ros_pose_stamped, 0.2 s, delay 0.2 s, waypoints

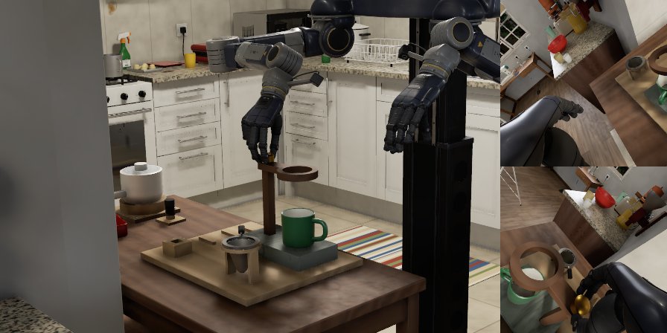R 500 2 1092, 0 0 -100, 95 32 0, 28, tips 15 26 124, 24 70 125, 6 70 125, -10 40 65, -21 39 59. L 409 343 1160, 0 0 -100, -100 0 0, 96, tips 15 12 123, 21 -106 124, 4 -106 125, -13 -107 122, -28 -104 102. Base. Camera 1707 1436 1525, -61 -76 -24, -77 63 -3
right_pose: {position: {x: 0.5005, y: 0.0017, z: 1.0921}, orientation: {x: 0.583, y: 0.812, z: 0.000, w: 0.000}}
right_gripper: {position: 0.0281}
right_thumb: {thumb_x: 0.0150, thumb_y: 0.0265, thumb_z: 0.1236}
right_index: {index_x: 0.0238, index_y: 0.0696, index_z: 0.1248}
right_middle: {middle_x: 0.0060, middle_y: 0.0695, middle_z: 0.1247}
right_ring: {ring_x: -0.0101, ring_y: 0.0401, ring_z: 0.0653}
right_little: {little_x: -0.0213, little_y: 0.0389, little_z: 0.0593}
left_pose: {position: {x: 0.4090, y: 0.3428, z: 1.1601}, orientation: {x: 0.707, y: -0.707, z: -0.001, w: 0.001}}
left_gripper: {position: 0.0960}
left_thumb: {thumb_x: 0.0151, thumb_y: 0.0120, thumb_z: 0.1231}
left_index: {index_x: 0.0211, index_y: -0.1057, index_z: 0.1242}
left_middle: {middle_x: 0.0040, middle_y: -0.1062, middle_z: 0.1253}
left_ring: {ring_x: -0.0125, ring_y: -0.1069, ring_z: 0.1215}
left_little: {little_x: -0.0281, little_y: -0.1044, little_z: 0.1022}
base: {forward: 0.0000, left: 0.0000, turn_left: 0.000}

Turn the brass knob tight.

right_pose: {position: {x: 0.5016, y: 0.0025, z: 1.0905}, orientation: {x: 0.576, y: 0.817, z: 0.001, w: 0.000}}
right_gripper: {position: 0.0081}
right_thumb: {thumb_x: 0.0160, thumb_y: 0.0355, thumb_z: 0.1216}
right_index: {index_x: 0.0228, index_y: 0.0656, index_z: 0.1238}
right_middle: {middle_x: 0.0060, middle_y: 0.0655, middle_z: 0.1237}
right_ring: {ring_x: -0.0101, ring_y: 0.0401, ring_z: 0.0643}
right_little: {little_x: -0.0213, little_y: 0.0389, little_z: 0.0583}
left_pose: {position: {x: 0.4090, y: 0.3427, z: 1.1602}, orientation: {x: 0.707, y: -0.707, z: -0.001, w: 0.001}}
base: {forward: 0.0002, left: -0.0001, turn_left: 0.000}
